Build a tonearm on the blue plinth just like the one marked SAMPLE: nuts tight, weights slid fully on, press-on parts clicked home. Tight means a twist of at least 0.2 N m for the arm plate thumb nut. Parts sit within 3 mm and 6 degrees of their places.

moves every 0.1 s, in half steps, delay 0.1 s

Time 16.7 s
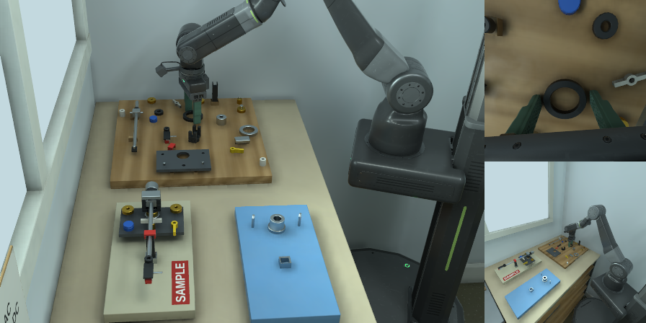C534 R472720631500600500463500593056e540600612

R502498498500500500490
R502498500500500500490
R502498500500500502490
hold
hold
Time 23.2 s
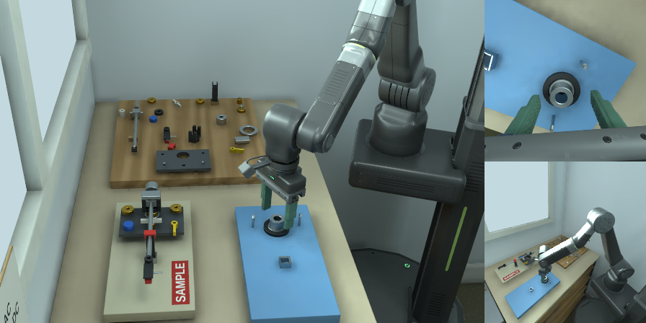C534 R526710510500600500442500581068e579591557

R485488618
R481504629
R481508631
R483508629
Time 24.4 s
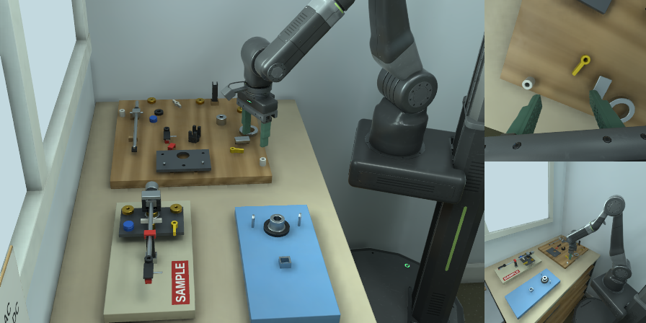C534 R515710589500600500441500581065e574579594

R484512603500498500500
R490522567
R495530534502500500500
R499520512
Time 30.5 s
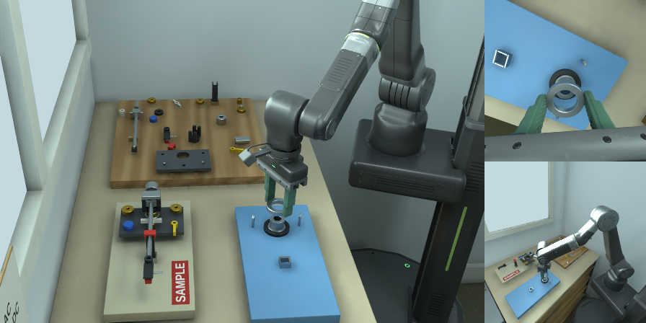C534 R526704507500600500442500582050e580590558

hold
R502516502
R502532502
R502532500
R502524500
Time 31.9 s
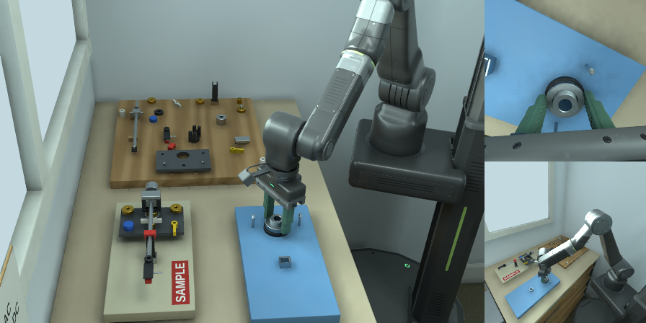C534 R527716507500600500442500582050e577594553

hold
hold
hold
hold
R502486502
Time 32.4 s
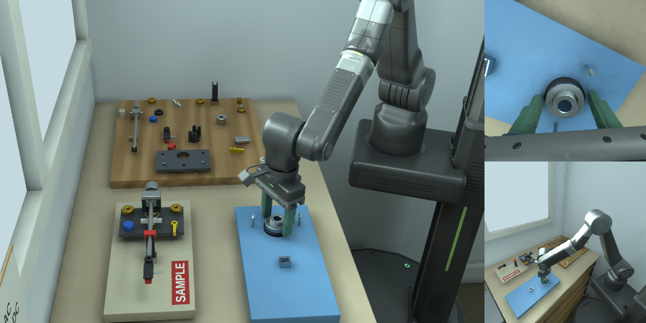C534 R526716507500600500442500582062e577594553

R501466504
R499452522500502500500
R495452552500506500500
R492466584500510500468
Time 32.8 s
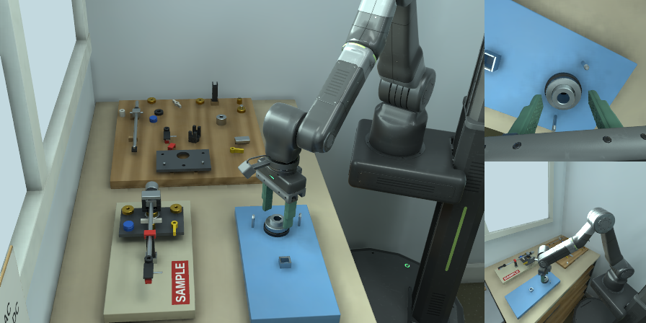C534 R526709511500600500443500582062e579589559

R491488612500512500500
R488504626500514500500
R487508630500514500500
R489506631500514500500
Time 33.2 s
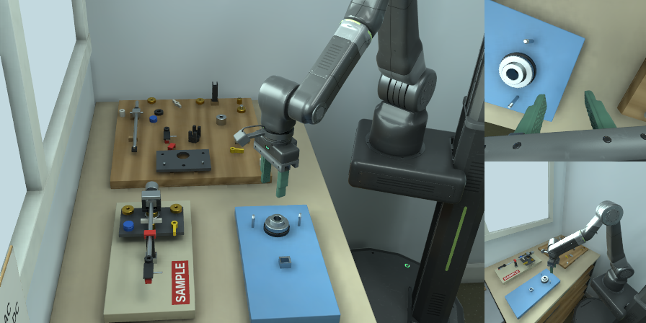C534 R524707531500600499450500587041e580584569

R489506631502514500500
R490508627502512500500
R490510614502512500500
R492516586502510500500
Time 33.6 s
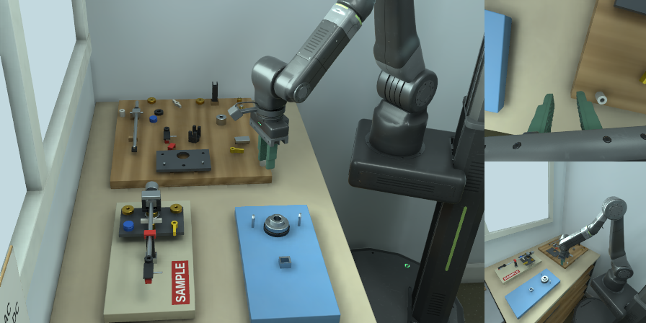C534 R522709559500600499459501591030e578580582

R496526550
R499526522500502500500
hold
hold
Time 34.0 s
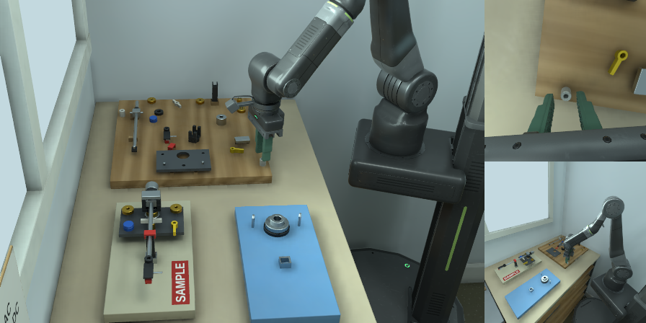C534 R521713572500600500463501593030e575581585

hold
hold
hold
R502500500
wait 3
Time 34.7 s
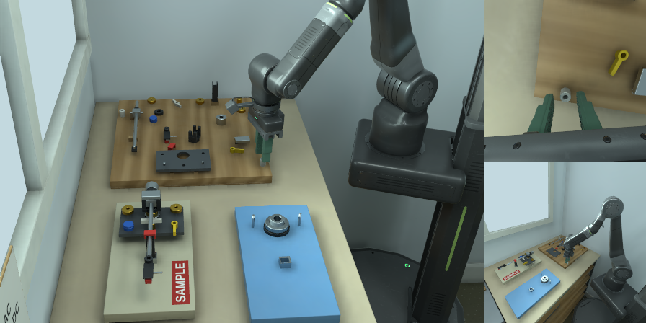C534 R521714572500600500463500593030e574581585

R502510500
R502522502
R502524502
R502518502
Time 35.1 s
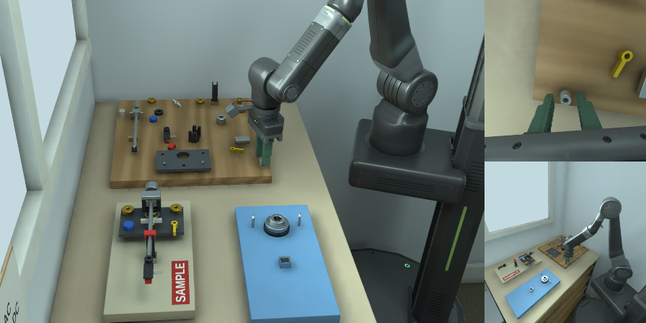C534 R521717572500600500463500593030e573582584

hold
hold
R502500500
R502500500500500500470
hold
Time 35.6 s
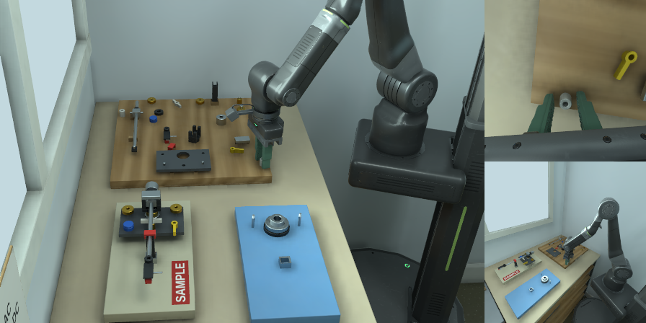C534 R521719572500600500463500593030e571583583

hold
hold
hold
hold
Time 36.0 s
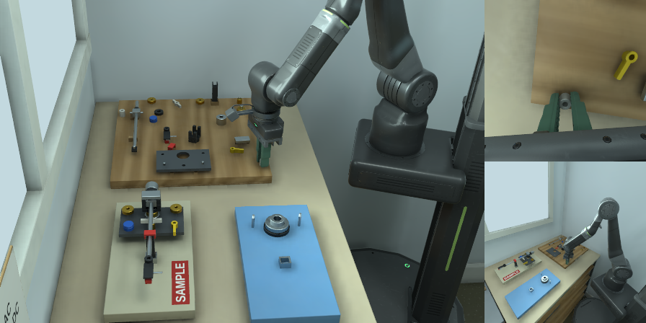C534 R521719572500600500463500593015e571583583

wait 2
R502480498
R506464489
R514460462
R522468433
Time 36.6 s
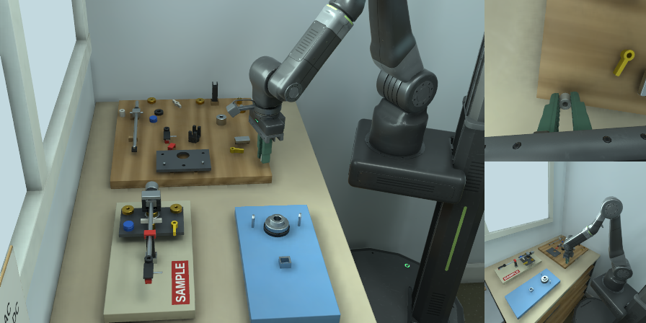C534 R521714569500600500463500593015e574581584

R530474408500502500500
R534478395
R534480389
R536480389
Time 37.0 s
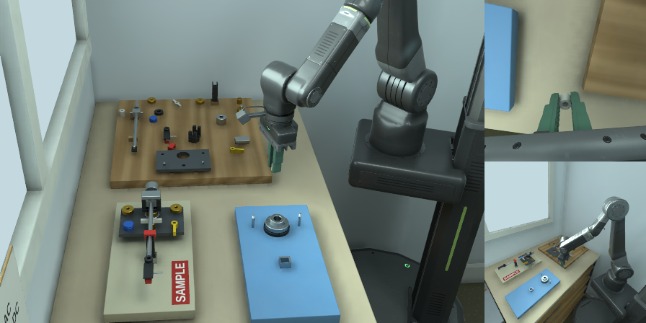C534 R528708546500600500464500593015e582580576

R536480389
R536480389498502500500
R532482394
R530484406
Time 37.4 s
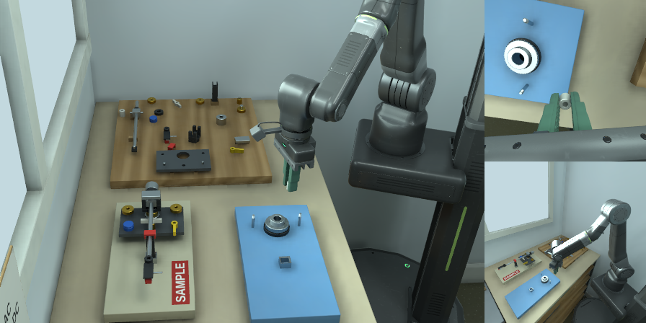C534 R535704524500600500465500594015e586582569

R523488431
R513492456
R506494479
hold
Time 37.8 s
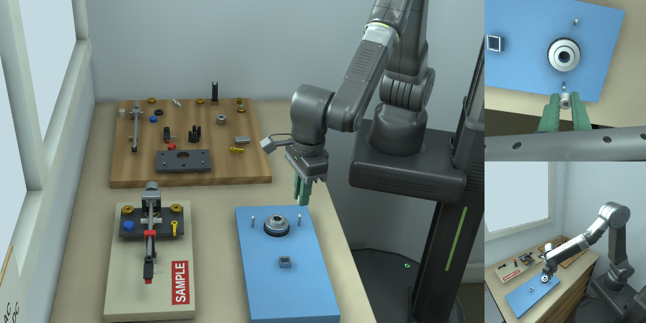C534 R539702510500600500465500594015e588584563

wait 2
R500500502
hold
R499500504
hold
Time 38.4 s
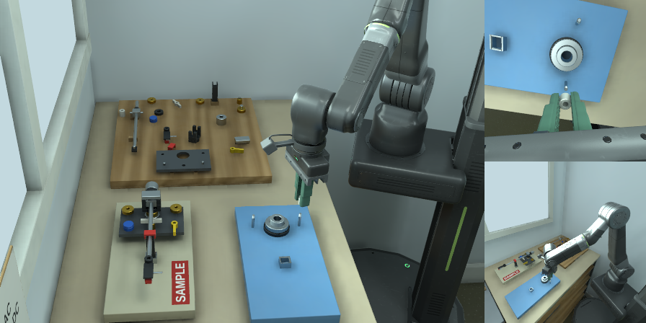C534 R539702510500600500465500594015e588584562

hold
hold
R500516500
R500532500
R500534502
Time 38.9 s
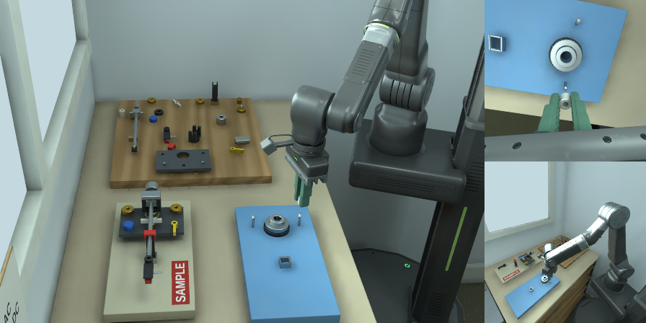C534 R539704510500600500465500594015e588585562

R500524502
R502520502
R502522502
R500528502
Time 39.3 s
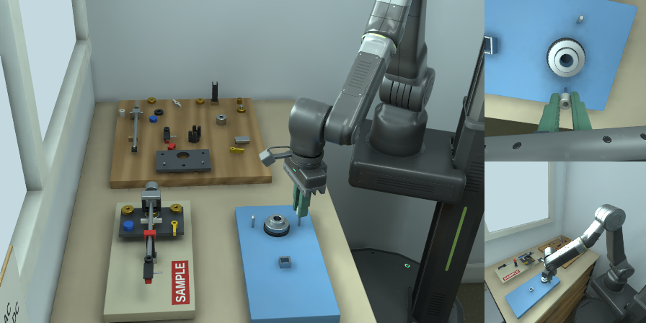C534 R539710510500600500465500594015e586587559

R500532502
R502530502
R502522502
hold
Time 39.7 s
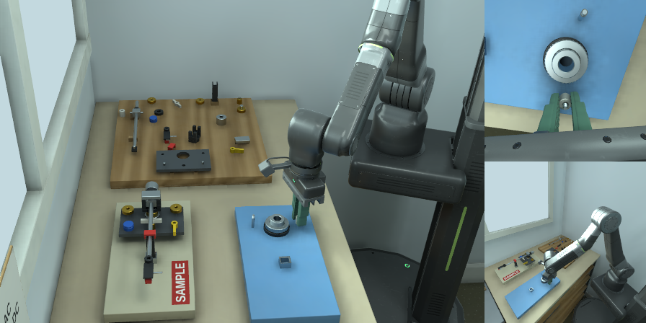C534 R539717510500600500465500594015e583590555

R500502502
hold
hold
R500500500500500500512
hold
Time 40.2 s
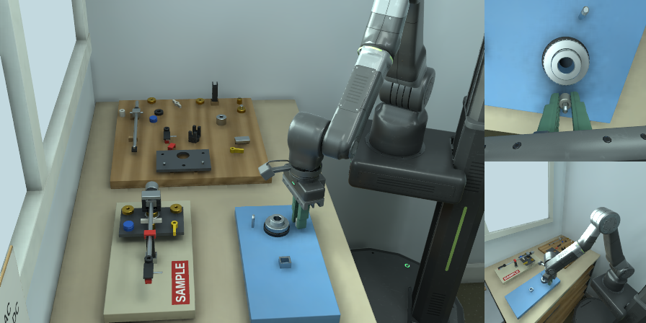C534 R539718510500600500465500594015e583590554

hold
R502500502
R502488502
R500468502
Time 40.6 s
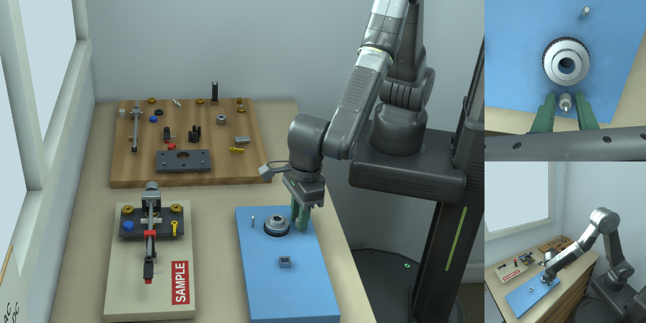C534 R539718510500600500465500594027e583591554

R494448507
R487436516
R471442533500502500504
R445458556500504502500
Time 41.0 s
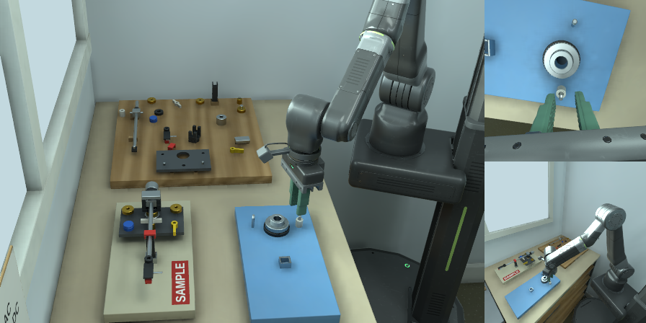C534 R537707512500600499465501594027e586586560

R425478576500506502500
R416494587500506502500
R412504590499504504500
R411506592499504504500
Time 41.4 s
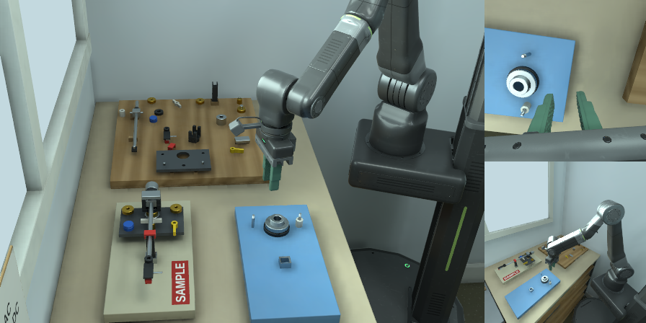C534 R521703529499600499469501595031e581584569

R411504594500506502500
R409504593501506504500
R409506591501506504500
R411506592499506504500
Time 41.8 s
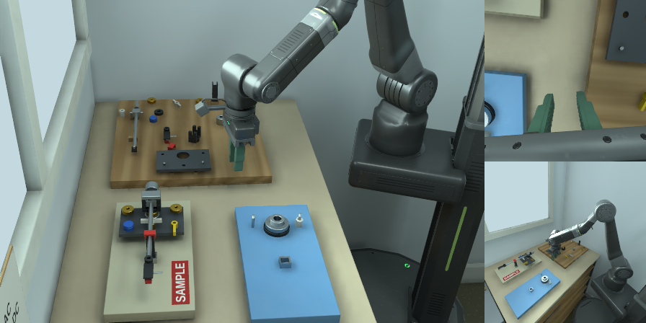C534 R498704551496600498473501596031e567587577

R411506592499506504500
R411504592
R411504592502504502500
R411504592501506504500
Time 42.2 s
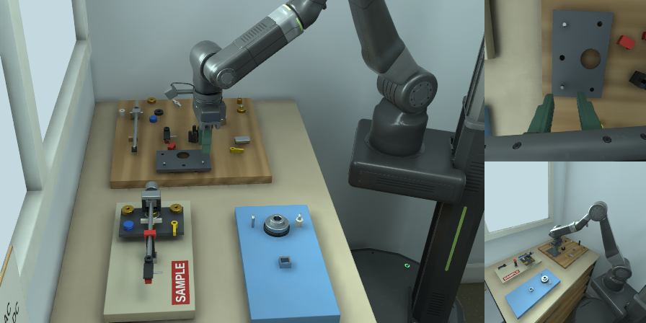C534 R481705569495600498476501597031e558590583

R411504592501506504500
R411504592499506504500
R413504592499506504500
R413504592501506504500
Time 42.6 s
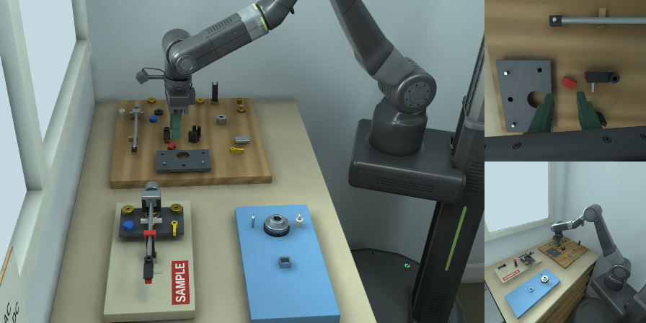C534 R461707589493600498481501598031e545598591

R414504590501506504500
R412504590499506504500
R411504592499504504500
R411504592501504504500
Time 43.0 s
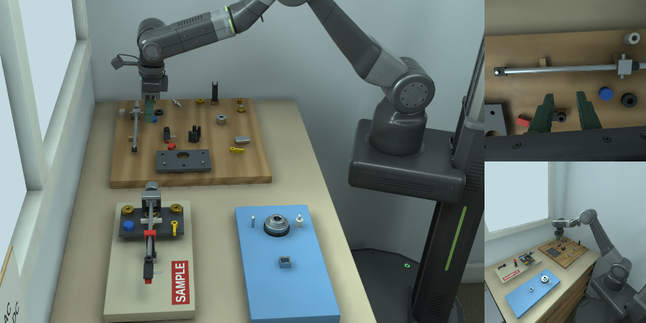C534 R439708611491600498485501599031e529613602

R416504587501506504500
R424506578499506504500
R444514560
R470526535
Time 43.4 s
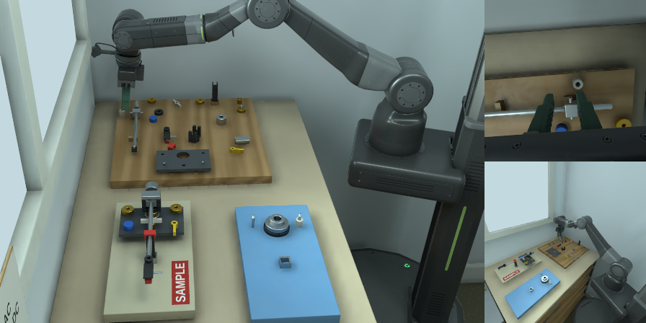C534 R424710627489599498488501599031e520626609

R489524514502502502500
hold
hold
hold
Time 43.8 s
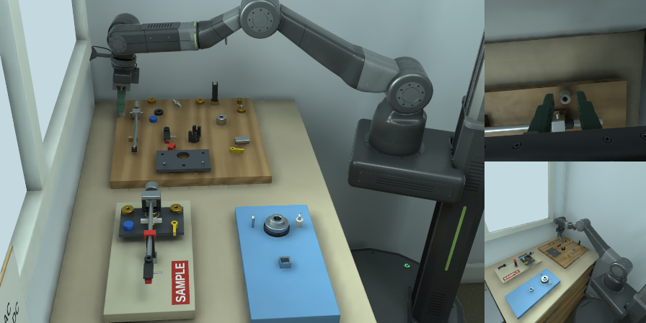C534 R421714630488599499489500599031e517634612

hold
hold
hold
R504498499
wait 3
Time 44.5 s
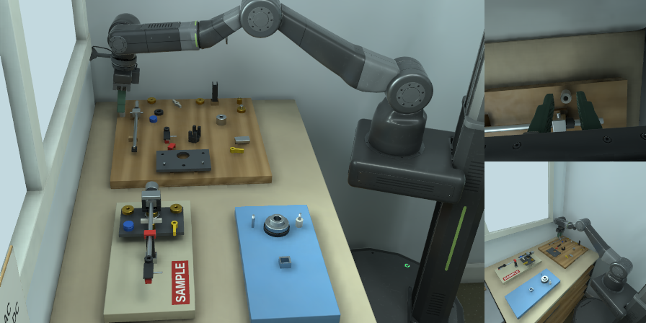C534 R421714629488599499489500599031e517633611

R504508501
R504520503
R504522503
R502516500
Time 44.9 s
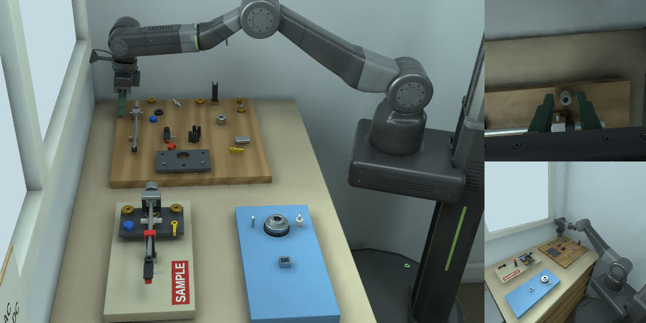C534 R422717630488599499489500599031e516634612

R502508500
hold
hold
R504498501500500500470
hold
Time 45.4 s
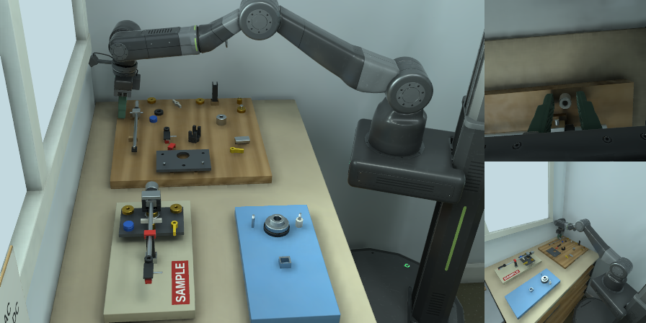C534 R421718630488599499489500599031e516635612

hold
hold
hold
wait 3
R502476498
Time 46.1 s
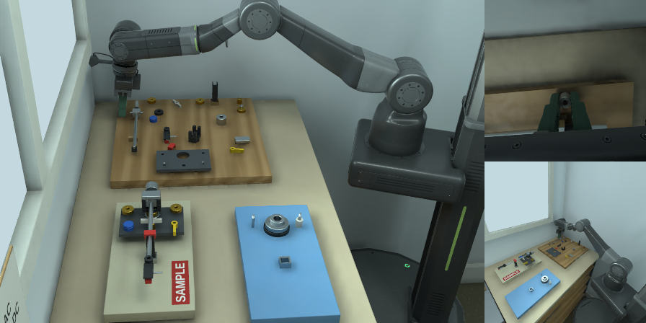C534 R422718630488599499489500599014e516635612

R508454491
R524436472
R541436449
R559454423
